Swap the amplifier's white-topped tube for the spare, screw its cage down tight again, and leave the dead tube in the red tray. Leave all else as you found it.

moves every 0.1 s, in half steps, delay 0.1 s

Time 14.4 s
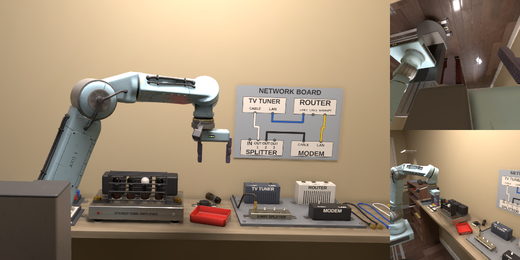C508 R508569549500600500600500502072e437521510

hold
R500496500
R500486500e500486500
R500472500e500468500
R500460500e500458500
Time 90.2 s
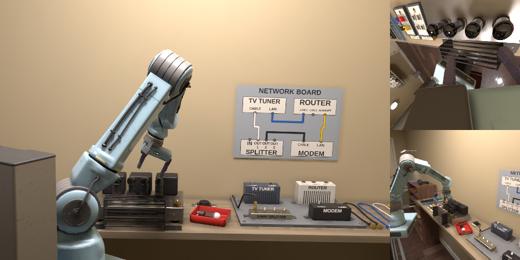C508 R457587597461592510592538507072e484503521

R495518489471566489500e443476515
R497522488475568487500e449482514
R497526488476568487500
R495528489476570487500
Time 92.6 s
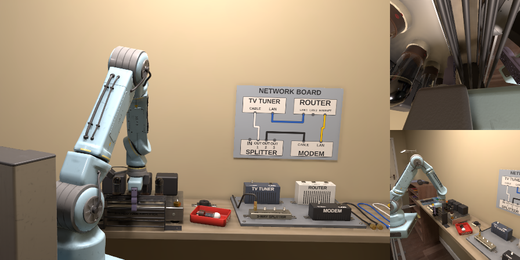C508 R455617590500600499504499400072e454500542

hold
hold
R500500500500502500460
R500500500500502500460
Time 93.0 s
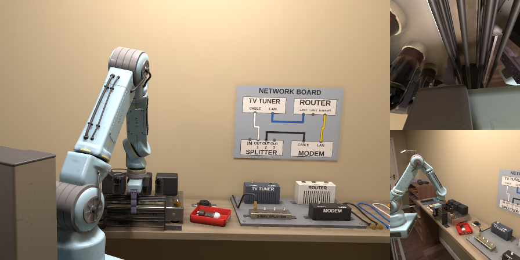C508 R455618590500600500504500400071e454500543

R500500500500500500460
R500500500500500500460
R500500500500500500490
R500500500500500500490
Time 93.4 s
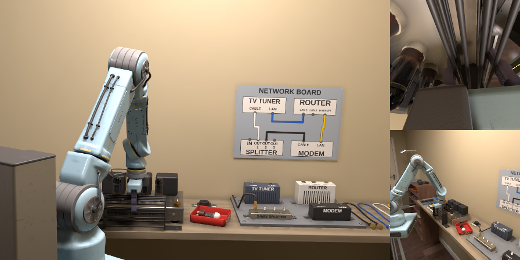C508 R455618590500600500503500400054e454500543

R500496500500500500490
R500484500
R500468500
R500446500
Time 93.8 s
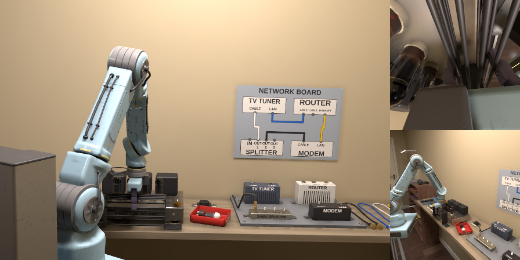C508 R455616590500600500503500400054e454500542

R500428500
R500414500
R500410500
R501408502
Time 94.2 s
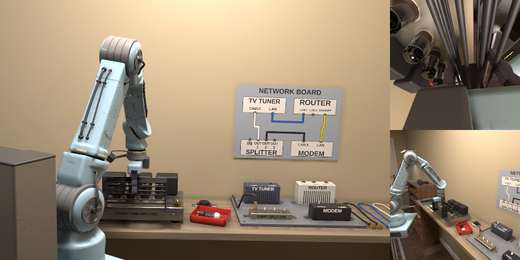C508 R455600590500600500503500400054e450494532

R500410504
R498420525
R498434549
R498462573
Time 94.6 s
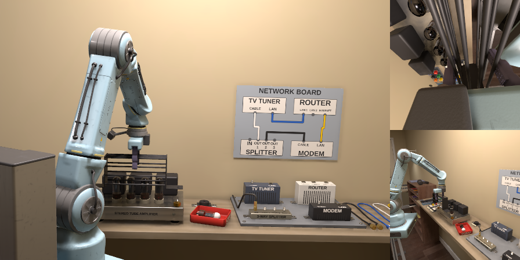C508 R455581593500600500503500400054e445489523

R499492584
R499526575e528534566
R499554555
R500570529
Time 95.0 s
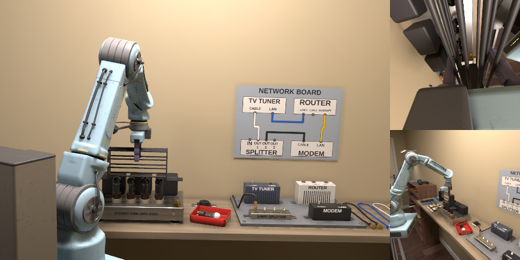C508 R454582610500600499503499400054e449494535

R500576509
R499562498
R498540496
R499518498
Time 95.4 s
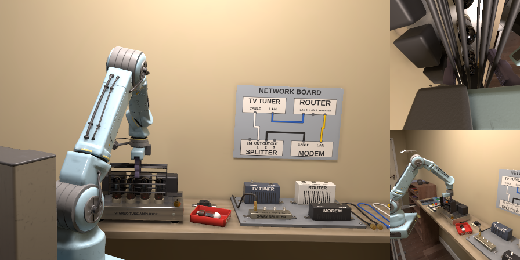C508 R454596612500600500503500400054e452500544

hold
hold
hold
R500504500
R501510502
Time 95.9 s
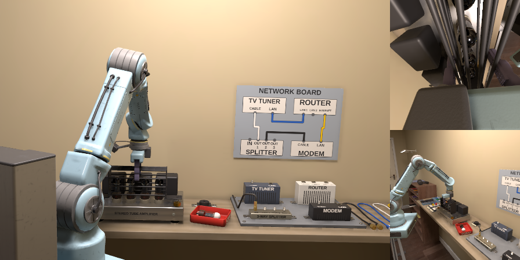C508 R454598612500600500503500400054e452501545

R500514500
R500514500
R500516500
R500516500
